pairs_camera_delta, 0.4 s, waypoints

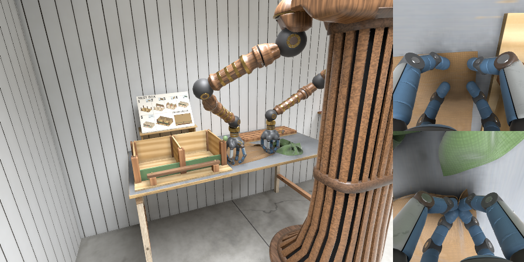R 547 157 1626, 7 95 30, -47 29 -83, 2, tips 0 -12 173, 11 0 172, 1 9 172, -9 -2 171. L 268 206 1524, 7 95 30, -47 29 -83, 53, tips 0 35 178, 35 0 178, 0 -38 179, -35 1 178. Base. Camera 683, -7 -95 -30

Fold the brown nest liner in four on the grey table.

R: position x=+0 y=+0 z=+0 grip=-2 thumb thumb_x=+0 thumb_y=+18 thumb_z=-13 index index_x=-27 index_y=+0 index_z=-21 middle middle_x=-1 middle_y=-27 middle_z=-21 ring ring_x=+26 ring_y=+2 ring_z=-20 | L: position x=+0 y=+4 z=+0 grip=-24 thumb thumb_x=+0 thumb_y=-12 thumb_z=-5 index index_x=-18 index_y=-1 index_z=-8 middle middle_x=+0 middle_y=+20 middle_z=-9 ring ring_x=+18 ring_y=+0 ring_z=-8 | base forward=+0 left=+0 turn_left=+0.0
